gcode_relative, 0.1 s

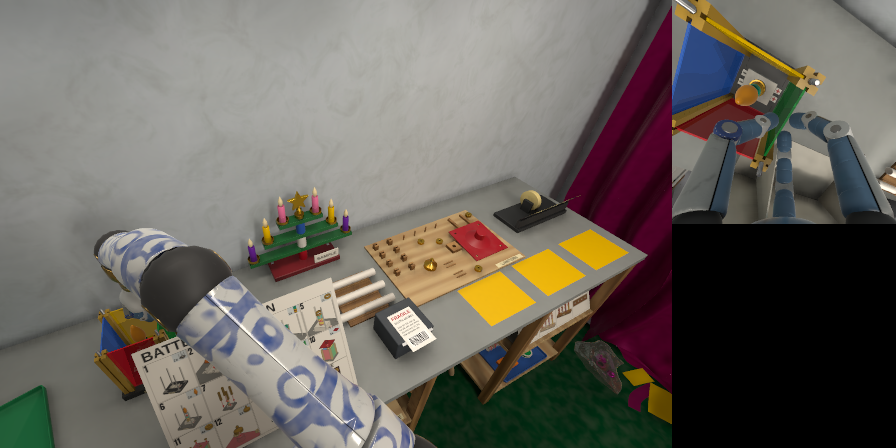R 620 286 182, 16 4 -99, -3 -100 -5, 15, tips 0 -16 147, 13 8 147, -13 8 147. Base. Camera 16 113 858, 68 -34 -65, -45 -89 0

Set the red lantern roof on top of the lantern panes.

G91 G1 X-0.1 Y-11.4 Z6.9 A0.0 B0.0 C1.0 S16.1
